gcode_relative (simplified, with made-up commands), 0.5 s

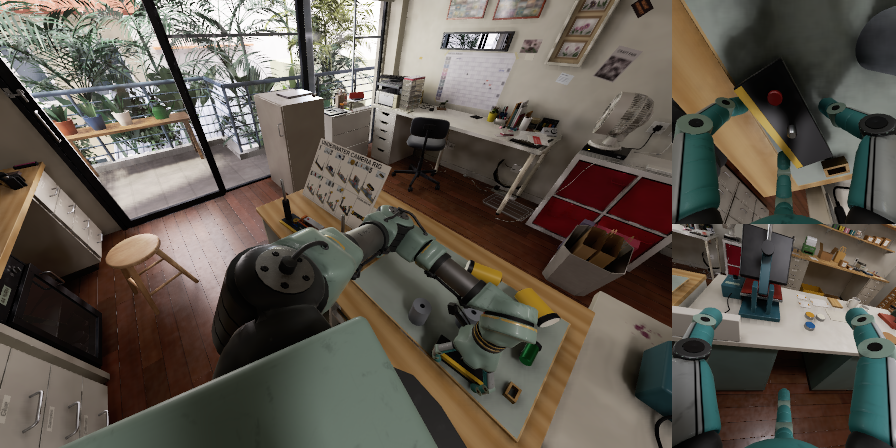R 272 -545 279, 95 10 -29, 2 -97 -26, 142, tips 0 -82 147, 71 41 147, -71 41 147. L 422 127 33, 0 0 -100, 92 39 0, 88, tips 0 52 146, 45 -26 147, -45 -26 147. Base. Head 66 41. Camera 59 75 671, 30 69 -66, 92 -40 0

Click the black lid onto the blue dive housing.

T2 G91 G1 X0.0 Y0.0 Z0.0 A0.0 B0.0 C0.0 S59.9
T2 M100 (thumb) 0.0 -15.6 0.1
T2 M100 (index) -14.4 7.9 0.2
T2 M100 (middle) 12.6 7.7 0.1
